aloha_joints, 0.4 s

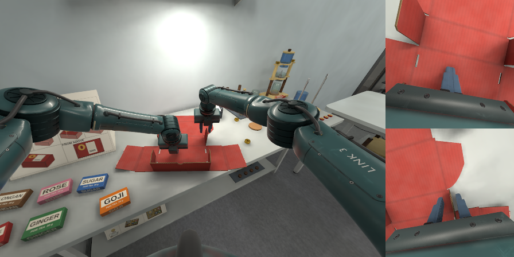R joints 90 1 -107 34 97 -71 34, 663 -73 57, 21 -1 -98, 0 -100 1, 30. L joints 97 17 -119 86 75 -56 77, 565 65 18, 39 -1 -92, 0 -100 1, 0. Torso joints 294. Base. Camera 114 -2 476, 80 -1 -60, -2 -100 0
[1.696, 0.296, -2.079, 1.493, 1.308, -0.973, 1.349, 0.00, 1.571, 0.016, -1.864, 0.601, 1.690, -1.234, 0.596, 0.27, 0.294, 0.000, 0.000, 0.000]

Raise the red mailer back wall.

[1.668, 0.290, -2.088, 1.474, 1.305, -0.957, 1.342, 0.00, 1.543, -0.010, -1.860, 0.542, 1.686, -1.222, 0.567, 0.15, 0.292, 0.000, 0.000, 0.000]
